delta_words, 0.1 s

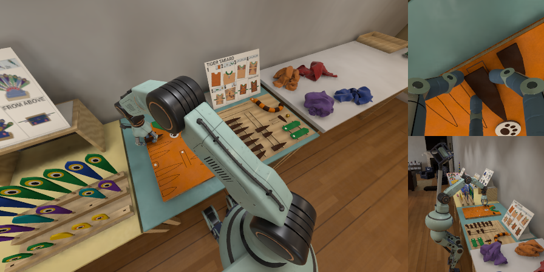R -308 637 410, -1 100 0, 55 1 84, 38, tips 0 -27 146, 25 14 147, -22 13 147. Base. Head -28 55. Camera 692, 0 82 57, 100 0 0

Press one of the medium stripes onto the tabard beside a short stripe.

R right 1 down 10 away 1 cw 1 close 15t500503499i494496498m503499499 B500500500
